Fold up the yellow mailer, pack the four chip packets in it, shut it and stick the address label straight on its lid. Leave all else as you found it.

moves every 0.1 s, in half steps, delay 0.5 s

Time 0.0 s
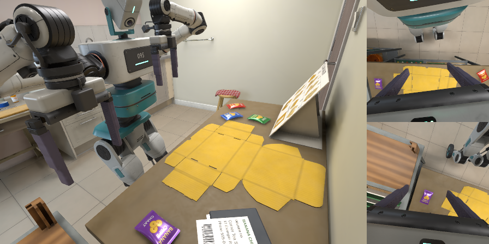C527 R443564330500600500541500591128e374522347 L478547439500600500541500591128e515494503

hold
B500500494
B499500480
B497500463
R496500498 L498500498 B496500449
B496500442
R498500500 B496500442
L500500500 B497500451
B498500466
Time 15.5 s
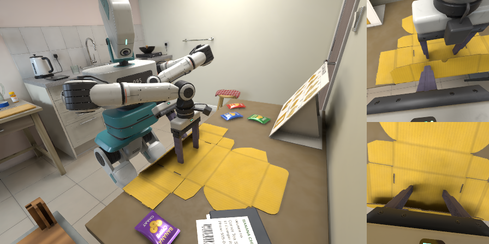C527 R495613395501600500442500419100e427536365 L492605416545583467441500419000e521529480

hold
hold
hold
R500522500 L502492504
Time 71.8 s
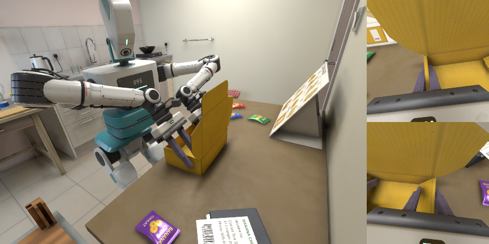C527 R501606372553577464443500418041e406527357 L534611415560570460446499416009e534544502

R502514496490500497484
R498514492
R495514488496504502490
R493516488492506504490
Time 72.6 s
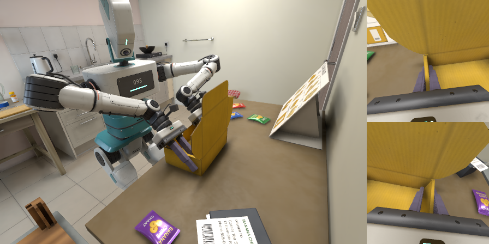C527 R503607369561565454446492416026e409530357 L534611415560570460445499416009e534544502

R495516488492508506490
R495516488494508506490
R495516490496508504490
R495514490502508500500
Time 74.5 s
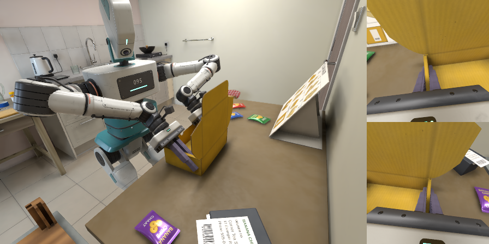C527 R502607367564565458445501417009e404532355 L534611415560570460445499416009e534544502

R500544498498504498504
hold
hold
R502526494492506494500
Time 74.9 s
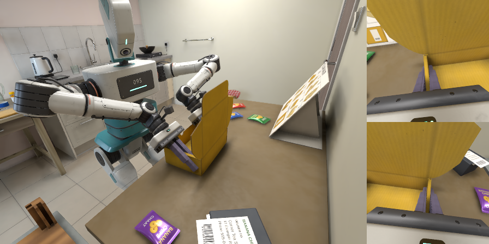C527 R502607367565563457445501417009e404533355 L534611415560570461445499416009e534544502

hold
hold
hold
R504526492
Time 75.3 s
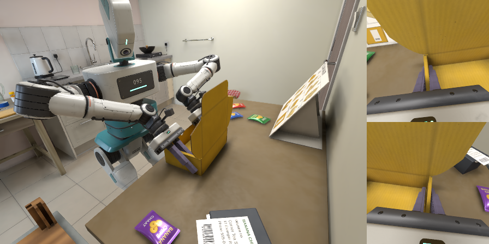C527 R502609368564566460445502416013e404533355 L534611415560570460445499416009e534544502

R504526492489506491500
hold
R502528492
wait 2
R504524492490506493500
R504520492492504494500e520514503
R506512492494504498500
R508506492494502500500
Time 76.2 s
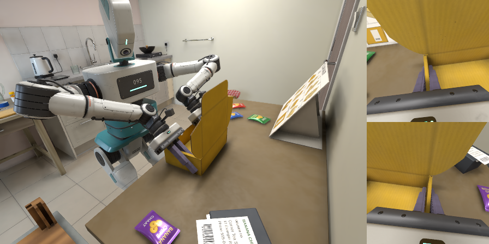C527 R502609368564566460445502416014e404533355 L534611415560569460445499416009e534544502

R510502491496502498500
R512500491
R510500493
R508502496498500496500
R506504496
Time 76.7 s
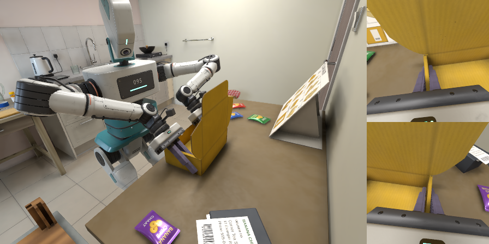C527 R502610368561568461445501416014e405531356 L534611415560570460445499416009e534544502

hold
R504504498498500498500
R502504498498500498486
hold
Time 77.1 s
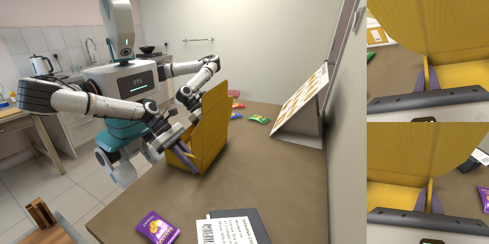C527 R503609367561568460445500416014e406531356 L534611415560569460446499416009e534544502

hold
hold
hold
hold
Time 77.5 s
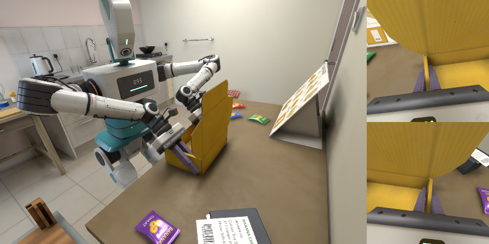C527 R503609367562567459445500416014e406531356 L534611415560569460446499416009e534544502

hold
R504508502
R504512502498500496500
R504516502496500494500
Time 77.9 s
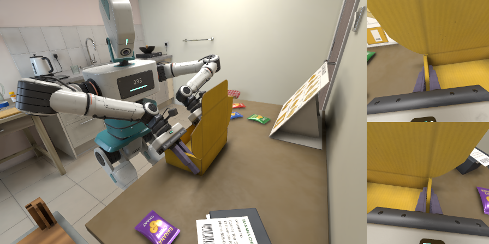C527 R503609367562568459445500416009e406531355 L534611415560569460446499416009e534544502

R504522502496500492500
R504526502495500490500
R502528500493500490510
R502528500493500490505
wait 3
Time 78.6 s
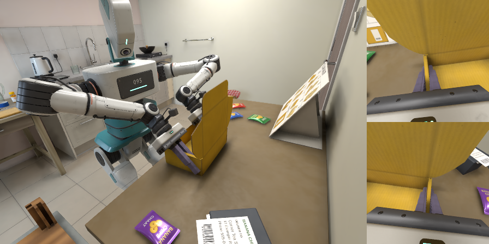C527 R503610367562568460446500416009e406532355 L534611416560570461446499416009e534544502

hold
hold
hold
R502524496
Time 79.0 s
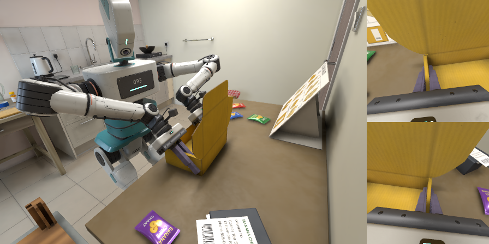C527 R504610367562568461446500416019e406532355 L534611415560569461446499416009e534544502

R502524496491502488500
hold
R500526496
hold
R500528496
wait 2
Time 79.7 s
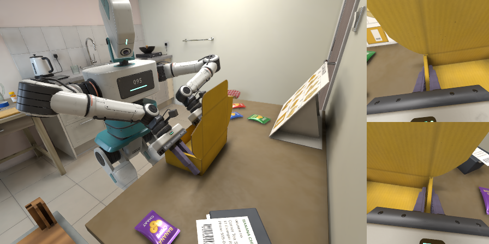C527 R504610367563567460446500416014e406532355 L534611415561569460446499416009e534544502

R500526496494502492520
R500522498496502494500
R500514498496502494500
R502504500496500494500e504506500
R502500500496500494500
R502498498496500496500 L496500496498502500527
hold
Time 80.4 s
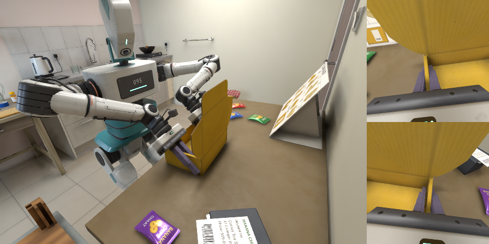C527 R504610367562568461446500416014e406532355 L534611415560570461446499416009e534544502

hold
hold
L500504502500500500500
hold
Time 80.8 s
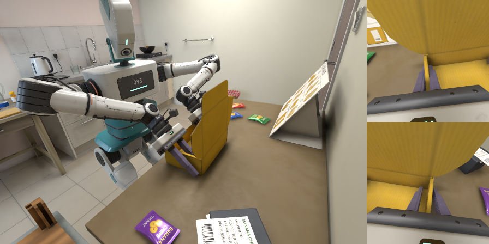C527 R504610368562568462447500415034e406531356 L534611415560569460445499416009e534544502

R498500500 L500500502500500500500
R488484505504502506500 L492484506504500504500
R477464513509502514500 L481460513509500512500
R465436522513502519500 L467436522513500519500
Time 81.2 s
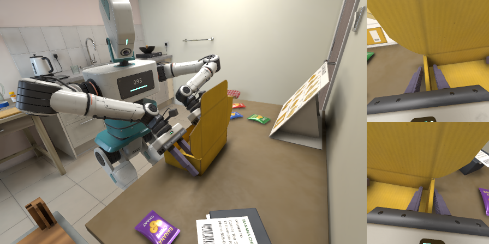C527 R504610367562568461447500415034e406531356 L534611414560569459445499417036e534544502

R455424524517502527540e465434520 L462422530517498525540
R450424511518502529540 L468422542517492527540
R453434486515502525540 L487434555513486525540
R457456444513504519540 L522456573509472520540e501476552
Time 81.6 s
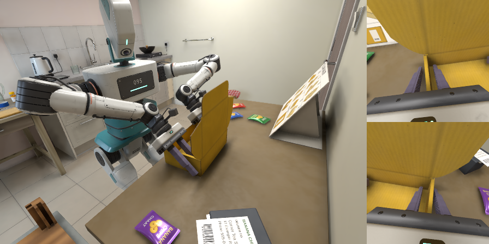C527 R502607368560571462447500415034e404527356 L532608415557572461445499417036e534541503

R459474408511504513540 L551474589505458514524e501486564
R460490388509504512523 L563486599503452512500
R460498384507506512500 L567494603503450512500
R462504384507506512500 L569502603503450510500
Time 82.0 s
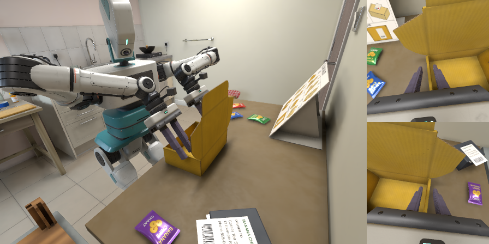C527 R491590370543586472445500416037e395517359 L525590425542587473450498414059e533532509

R462510384507506510500e485518491 L569508603505450510500
R462516390505504510500 L567514603505450512500
R467518404502504508500 L565516599503452510500
R479516437502504506500 L554516579502462508500
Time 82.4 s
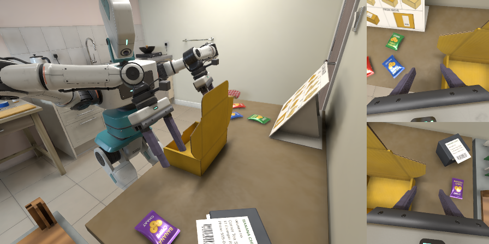C527 R483586351534591477443501418082e385522355 L536586444540591488477497403083e533532525

R490506468 L537514556502474506500
R497502488 L518508529502486502500
L507502510
hold
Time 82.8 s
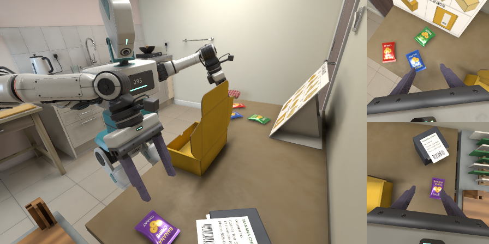C527 R474589326526595481440501420082e383527353 L551588467533594504516498401083e532536540

L500500498
hold
hold
hold
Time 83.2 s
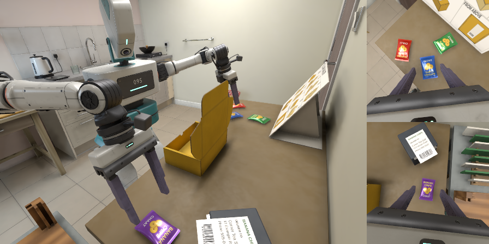C527 R472590319525595481439500421082e383528353 L558590477528595510532500405083e531538544

L500500498
hold
hold
hold
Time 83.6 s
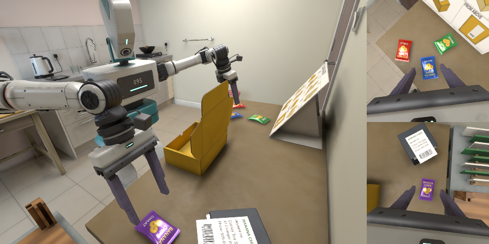C527 R472591319524595481439500421082e383528353 L558590477529595510532500405083e531538544

R500518500 L498518500500500500504
R500538500 L498538500e500508502
R502558500 L500558498e500512506
R502570500500502500500 L500566498
R500568500 L500568500
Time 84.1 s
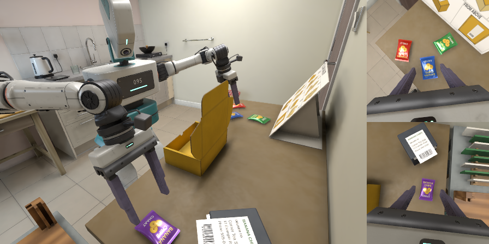C527 R472590319525595481439500421082e383528353 L558590477529595510532500405083e531538544

R500558500e506514496 L500560500
R500542500 L500544500
R500528500 L500528500
R498516500 L498514500
